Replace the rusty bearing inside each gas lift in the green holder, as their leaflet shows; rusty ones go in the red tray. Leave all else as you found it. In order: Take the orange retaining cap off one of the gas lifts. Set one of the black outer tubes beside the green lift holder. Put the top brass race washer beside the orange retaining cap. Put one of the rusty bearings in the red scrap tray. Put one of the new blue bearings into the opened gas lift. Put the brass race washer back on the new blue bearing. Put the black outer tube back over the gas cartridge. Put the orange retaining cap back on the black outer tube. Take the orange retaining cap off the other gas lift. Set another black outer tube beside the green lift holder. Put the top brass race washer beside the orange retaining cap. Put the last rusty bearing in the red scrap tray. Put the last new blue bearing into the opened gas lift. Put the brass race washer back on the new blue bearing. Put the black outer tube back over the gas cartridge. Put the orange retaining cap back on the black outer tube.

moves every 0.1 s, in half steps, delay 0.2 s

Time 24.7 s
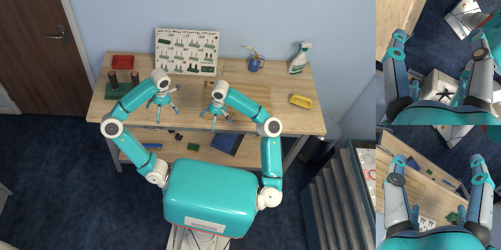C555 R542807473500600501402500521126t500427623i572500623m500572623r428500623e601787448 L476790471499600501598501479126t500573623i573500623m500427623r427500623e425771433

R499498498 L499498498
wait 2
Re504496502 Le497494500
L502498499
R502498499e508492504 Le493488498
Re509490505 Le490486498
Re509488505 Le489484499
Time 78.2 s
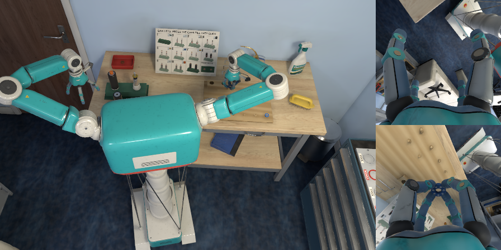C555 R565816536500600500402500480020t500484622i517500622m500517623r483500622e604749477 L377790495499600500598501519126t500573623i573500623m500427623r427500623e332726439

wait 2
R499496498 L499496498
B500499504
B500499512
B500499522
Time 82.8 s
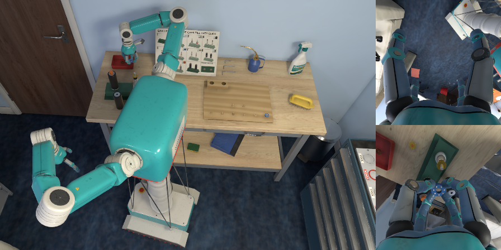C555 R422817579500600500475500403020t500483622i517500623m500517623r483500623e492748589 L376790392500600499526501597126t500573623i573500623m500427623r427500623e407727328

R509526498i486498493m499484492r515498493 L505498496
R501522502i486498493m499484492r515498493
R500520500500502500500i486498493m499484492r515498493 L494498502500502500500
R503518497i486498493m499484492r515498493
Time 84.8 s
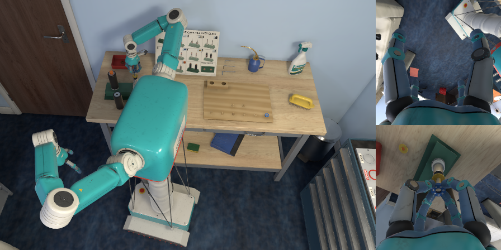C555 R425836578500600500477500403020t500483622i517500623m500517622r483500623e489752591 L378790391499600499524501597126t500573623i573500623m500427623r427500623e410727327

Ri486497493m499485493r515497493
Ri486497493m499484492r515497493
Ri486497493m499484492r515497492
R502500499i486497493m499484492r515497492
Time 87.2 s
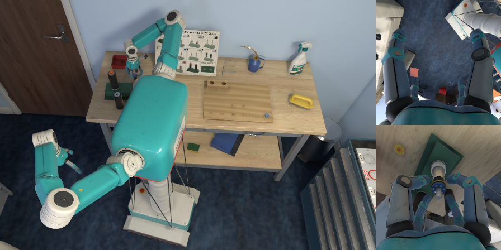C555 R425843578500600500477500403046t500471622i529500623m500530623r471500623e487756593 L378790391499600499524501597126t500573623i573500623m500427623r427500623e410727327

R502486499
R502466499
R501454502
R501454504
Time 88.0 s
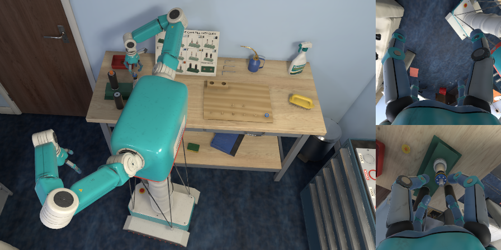C555 R425832581500600500477500403048t500470623i530500623m500531623r469500623e490751591 L378790391499600499524501597126t500573623i573500623m500427623r427500623e410727327

R483500586
R486528581
R487554570
R490576554
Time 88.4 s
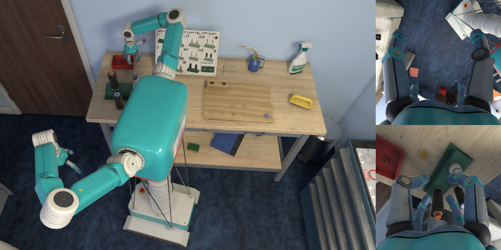C555 R421830599500600499477499403048t500470623i530500623m500531623r469500623e489752591 L378790391499600500524501597126t500573623i573500623m500427623r427500623e410727327

R493588542503502500500
R496596529
R497598518
R499598511e469554507
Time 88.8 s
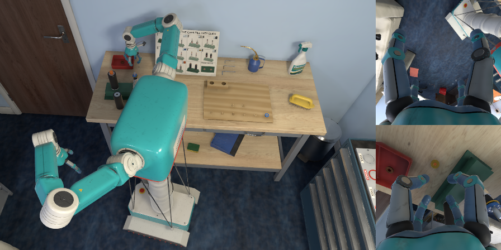C555 R419848610500600500476500403048t500470623i530500623m500531623r469500623e483762595 L378790391499600500524501597126t500573623i573500623m500427623r427500623e410727327

R501588507
R500566503
R502542499
R502518499
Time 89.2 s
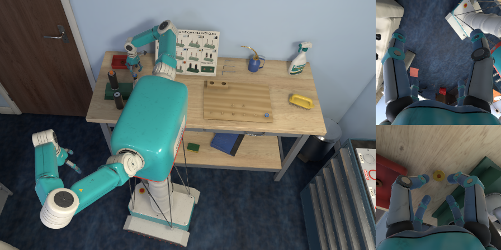C555 R418869612500600500476500403048t500470623i530500623m500531623r469500623e477775597 L378790391499600500524501597126t500573623i573500623m500427623r427500623e410727327

hold
hold
R500512500t500503500i498500500m500497500r503500500
R499530498t500504499i496500499m500495499r505500499
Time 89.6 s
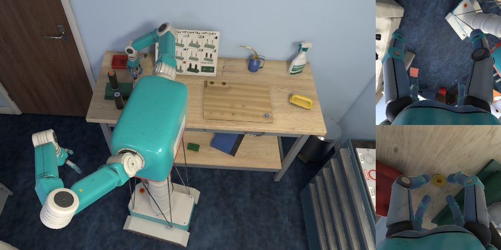C555 R418873612500600500476500403048t500470623i530500623m500531623r469500623e476779597 L378790391499600500524501597126t500573623i573500623m500427623r427500623e410727327

R500536497t500509497i487500496m500487496r513500496
R502532499t500503499i498500499m500497499r503500499
R503518500t500498501i502500501m500502501r498500501
hold
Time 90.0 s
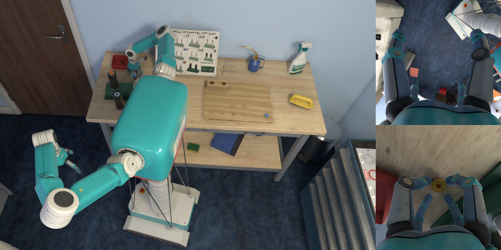C555 R418880612500600500476500403033t500476622i523500621m500523621r477500621e474783596 L378790391499600499524501597126t500573623i573500623m500427623r427500623e410727327

hold
Rt500504500i498500501m500497501r503500501
Rt500505500i491500500
Rt500505500i493500500m500495500r505500500
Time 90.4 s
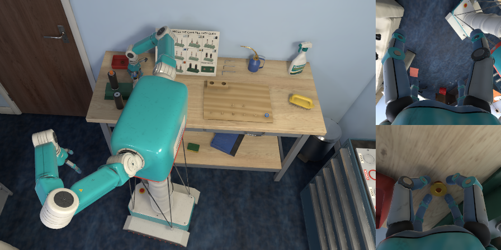C555 R418882612500600500476500403040t500473623i527500623m500527623r473500623e474784596 L378790391499600499524501597126t500573623i573500623m500427623r427500623e410727327

Rt500505500i495500500m500494500r506500500
Rt500505500i496500500m500494500r506500500
Rt500502499i496500499m500496499r504500499
Rt500501499m500497498r503500498
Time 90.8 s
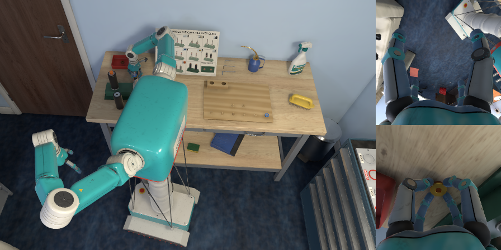C555 R418882612500600500476500403028t500480623i520500623m500521623r479500623e474784596 L378790391499600499524501597126t500573623i573500623m500427623r427500623e410727327

hold
hold
hold
R500474500
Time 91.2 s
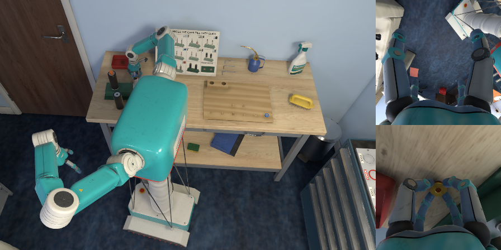C555 R418882612500600500476501403026t500480623i519500623m500520623r480500623e474784596 L378790391499600499524501597126t500573623i573500623m500427623r427500623e410727327

R500446500
R500418497
R504400492
R503390487
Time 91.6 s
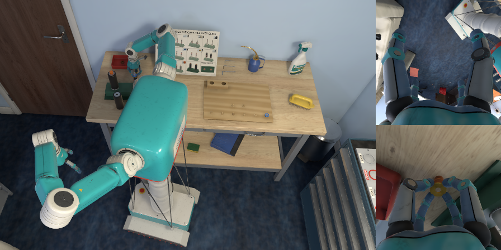C555 R418874612500600501476501403026t500480623i519500623m500520623r480500623e475781597 L378790391499600499524501597126t500573623i573500623m500427623r427500623e410727327

R505390483m500498500
R507392474
R508396465
R511404453m500498499
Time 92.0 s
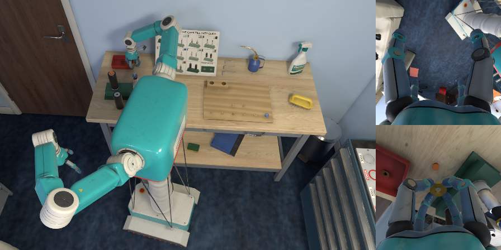C555 R419851609500600501476501403027t500480623i519500623m500520623r480500623e481767596 L378790391499600499524501597126t500573623i573500623m500427623r427500623e410727327

R513414437
R515434421
R518454411
R519478415497500500500
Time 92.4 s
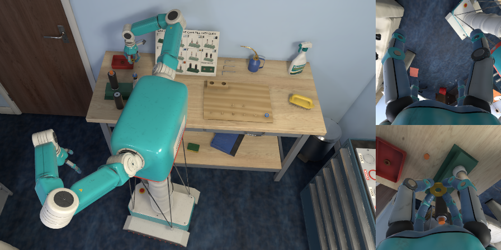C555 R421832597500600501476501403027t500480623i519500623m500520623r480500623e488754592 L378790391499600499524501597126t500573623i573500623m500427623r427500623e410727327

R514496429
R509502457
R505502481
R502500493t500502499
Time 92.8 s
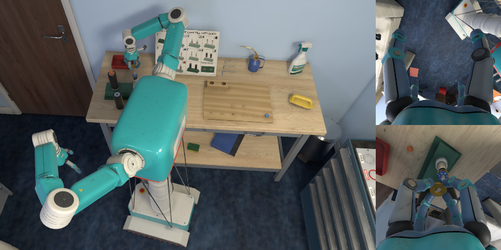C555 R425828580500600500476500403027t500480623i519500623m500520623r480500623e491749590 L378790391499600499524501597126t500573623i573500623m500427623r427500623e410727327

hold
hold
hold
R502512499
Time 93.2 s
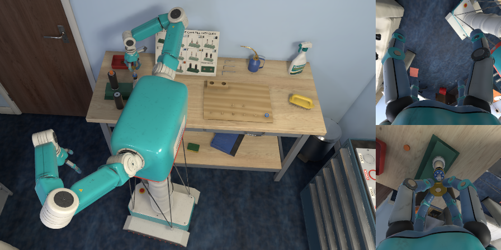C555 R425829578500600500476500403026t500481622i519500623m500520623r480500623e491749590 L378790391499600499524501597126t500573623i573500623m500427623r427500623e410727327

R503528497
R503534497
R503532500
R502524499
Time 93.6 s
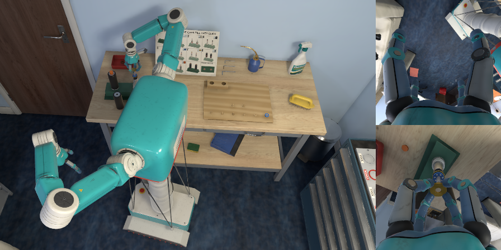C555 R425833578500600500476500403026t500481622i519500623m500520623r480500623e490751591 L378790391499600499524501597126t500573623i573500623m500427623r427500623e410727327

R502514499
R502506499
hold
hold
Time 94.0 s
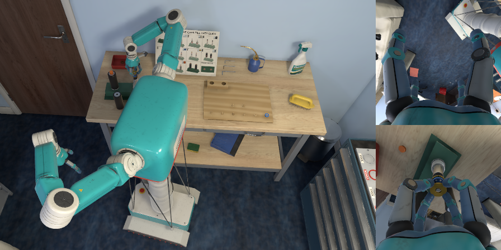C555 R425838578500600500476500403026t500481622i519500623m500520623r480500623e489754592 L378790391499600499524501597126t500573623i573500623m500427623r427500623e410727327

hold
R500504500
R501512502
R501514502
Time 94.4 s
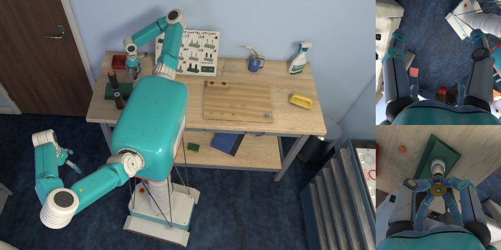C555 R425839578500600500476500403026t500481622i519500623m500520623r480500623e489754592 L378790391499600499524501597126t500573623i573500623m500427623r427500623e410727327

R500512500
R502506499
hold
hold
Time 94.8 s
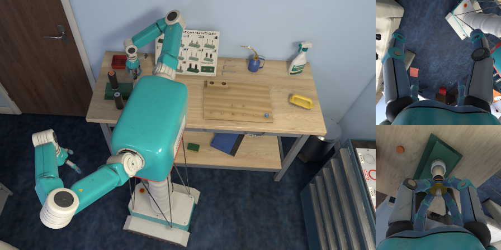C555 R425842578500600500476500403026t500481622i519500623m500520623r480500623e488756593 L378790391499600499524501597126t500573623i573500623m500427623r427500623e410727327

hold
Rt500501500i498500499m500499500r501500500
R500496500t500499500i499500500m500499500r501500500
Rt500498500i502500500m500502500r498500500
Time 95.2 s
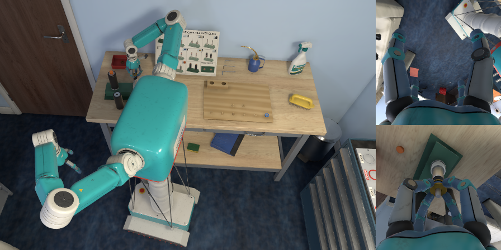C555 R425842578500600500476500403026t500481622i519500623m500520623r480500623e488756593 L378790391499600499524501597126t500573623i573500623m500427623r427500623e410727327

Rt500497500i503500500m500503500r497500500
Rt500496500i504500500m500504500r496500500
Rt500492500i509500500m500508500r492500500
Rt500485500i517500500m500515500r484500500
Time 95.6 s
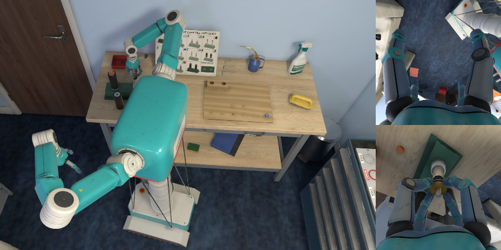C555 R425842578500600500476500403031t500478623i521500623m500522623r477500623e488756593 L378790391499600499524501597126t500573623i573500623m500427623r427500623e410727327

Rt500485500i517500500m500516500r485500500
Rr489500500
Rt500495500
hold
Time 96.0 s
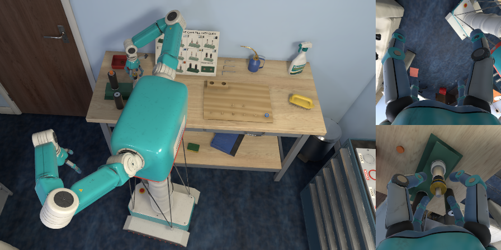C555 R425842578500600500476500403061t500463623i537500623m500537623r463500623e488756593 L378790391499600499524501597126t500573623i573500623m500427623r427500623e410727327

hold
Rr499500500
R502494499
R502482499
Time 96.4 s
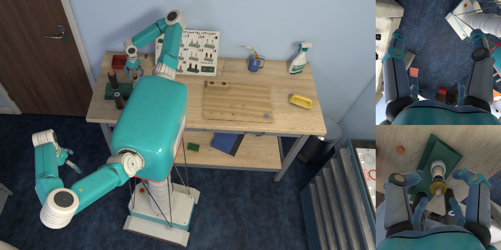C555 R425842578500600500476500403067t500460623i541500623m500541623r460500623e488756593 L378790391499600499524501597126t500573623i573500623m500427623r427500623e410727327

R500464500
R499456498
R496460493
R484468477
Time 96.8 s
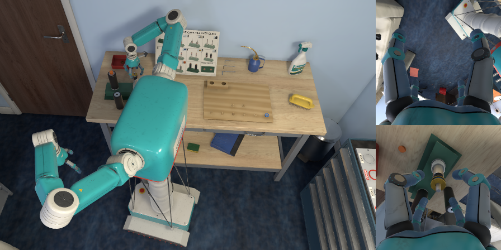C555 R425838578500600500476500403068t500460623i541500623m500541623r460500623e489754592 L378790391499600499524501597126t500573623i573500623m500427623r427500623e410727327

R465474457
R447482438
R438490427e422560522
R436502421
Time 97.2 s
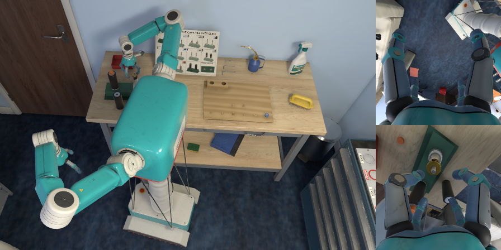C555 R420832571500600500476500403068t500460623i541500623m500541623r460500623e486755593 L378790391499600499524501597126t500573623i573500623m500427623r427500623e410727327

R437516422
R446536433
R457556447
R474560465
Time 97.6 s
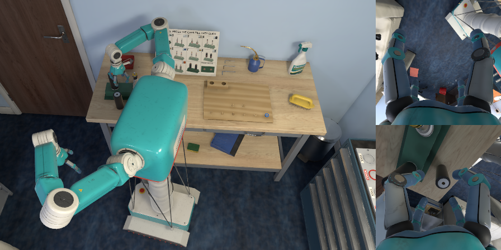C555 R405834555500600500476500403068t500460623i541500623m500541623r460500623e467770596 L378790391499600499524501597126t500573623i573500623m500427623r427500623e410727327

R489554483
R498536494
R500514497
hold
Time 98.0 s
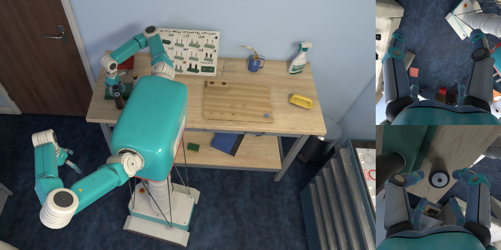C555 R400847548500600500476500403068t500460623i541500623m500541623r460500623e455782594 L378790391499600499524501597126t500573623i573500623m500427623r427500623e410727327

hold
hold
R504512499t500502500i496500500m500496500r504500500
R506530498t500506499i490500498m500490498r510500498
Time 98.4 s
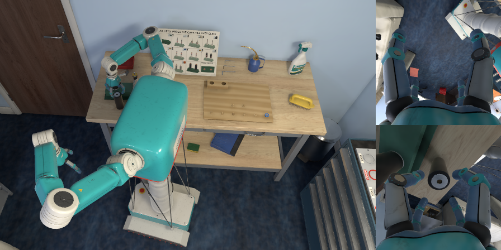C555 R400848548500600500476500403068t500460623i541500623m500541623r460500623e455784594 L378790391499600499524501597126t500573623i573500623m500427623r427500623e410727327

R506540498t500502500i496500500m500496500r503500500
R503542500t500499500i502500500m500502500r498500500
R500538500r495500501
R502532499
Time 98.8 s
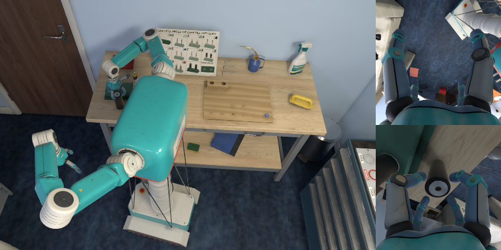C555 R401855548500600500476500403058t500463622i535500623m500535623r465500622e455787593 L378790391499600499524501597126t500573623i573500623m500427623r427500623e410727327

R503516500
hold
R500496500
hold
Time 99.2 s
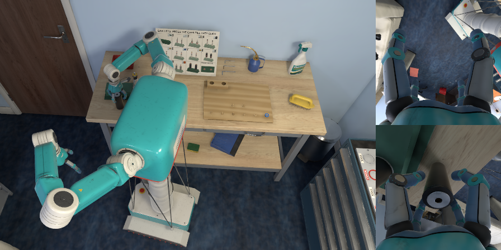C555 R401861548500600500476500403064t500461623i539500623m500539623r461500623e455791593 L378790391499600499524501597126t500573623i573500623m500427623r427500623e410727327

Rt500503500i496500500m500496500r504500500
Rt500511500i488500500m500488500r512500500
Rt500511500r512500500
Rt500511500i489500500m500488500r512500500
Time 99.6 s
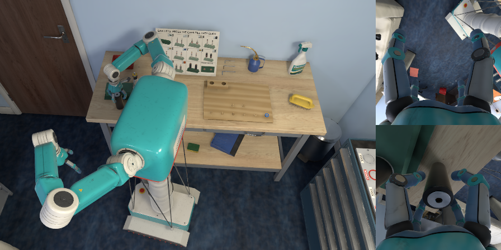C555 R401861548500600500476500403061t500463623i537500623m500537623r463500623e455791593 L378790391499600499524501597126t500573623i573500623m500427623r427500623e410727327

Rt500501500i498500499m500498499r503500499
Rt500505498i491500497m500489496r512500496
Rt500511495i483500493m500481492r520500491
Rt500514494i480500491m500478491r523500490
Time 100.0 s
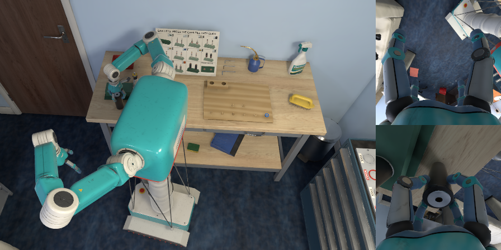C555 R400861548500600500476500403045t500471623i528500623m500529623r470500624e455791593 L378790391499600499524501597126t500573623i573500623m500427623r427500623e410727327

hold
R502496499
R502492499t500512495i481500492
R502476499
R501454502
R503428503
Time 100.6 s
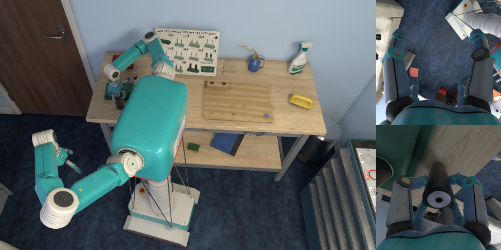C555 R401861548500600500476500403043t500472622i527500622m500528623r471500623e455791593 L378790391499600499524501597126t500573623i573500623m500427623r427500623e410727327

R505406503
R508396506
R512396511
R515398519
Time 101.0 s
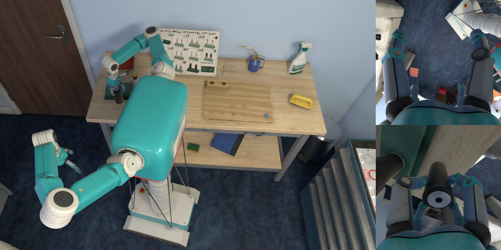C555 R401845549500600500476500403043t500472622i527500622m500528623r471500623e456783594 L378790391499600499524501597126t500573623i573500623m500427623r427500623e410727327

R520400525
R528404531
R536412541
R543426553
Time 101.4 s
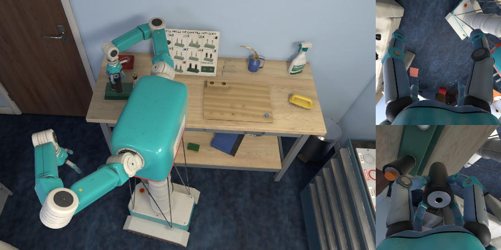C555 R405823553500600500476500403043t500472622i527500622m500528623r471500623e462770595 L378790391499600499524501597126t500573623i573500623m500427623r427500623e410727327

R550442565
R557464573500498500500
R559482573501498502500
R551500562
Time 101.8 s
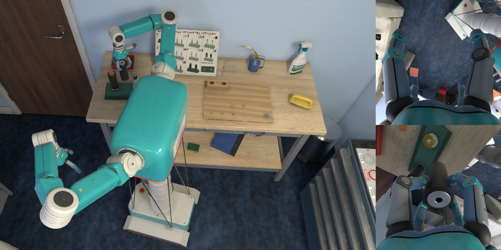C555 R415810566500600500476500403043t500472622i527500622m500528623r471500623e479757594 L378790391499600499524501597126t500573623i573500623m500427623r427500623e410727327

R538510547
R521510526
R509506511
hold
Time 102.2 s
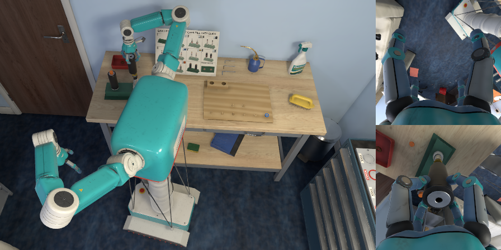C555 R425811578499600500477500403043t500472622i527500622m500528623r471500623e495745587 L378790391499600499524501597126t500573623i573500623m500427623r427500623e410727327

hold
hold
hold
R502516499
R502540499
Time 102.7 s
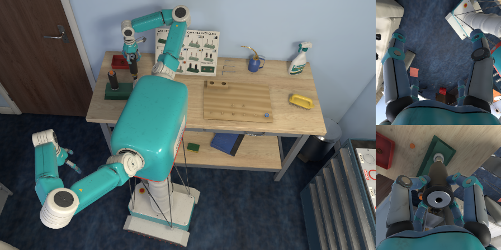C555 R425812578499600500477500403043t500472622i527500622m500528623r471500623e496744587 L378790391499600499524501597126t500573623i573500623m500427623r427500623e410727327

R502566499
R502582499
R502584499
R502578499
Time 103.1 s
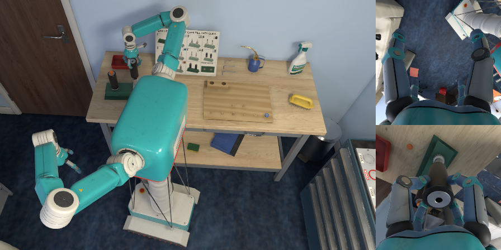C555 R425824578500600500477500403043t500472622i527500622m500528623r471500623e494746588 L378790391499600499524501597126t500573623i573500623m500427623r427500623e410727327

R502562499
R502544499
R500526500
R502514499
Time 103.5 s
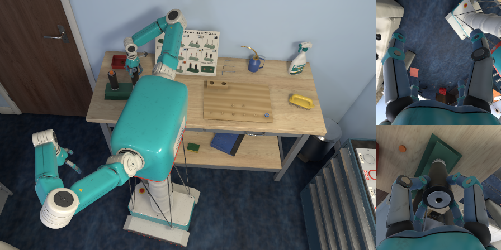C555 R425840578500600500477500403043t500472622i527500622m500528623r471500623e489754592 L378790391499600499524501597126t500573623i573500623m500427623r427500623e410727327

R502504499
hold
hold
hold
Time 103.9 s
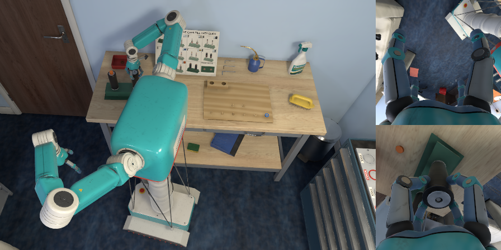C555 R425844578500600500477500403043t500472622i527500622m500528623r471500623e487757593 L378790391499600499524501597126t500573623i573500623m500427623r427500623e410727327

R502502499
R502508499
R500512500
R500510500
hold
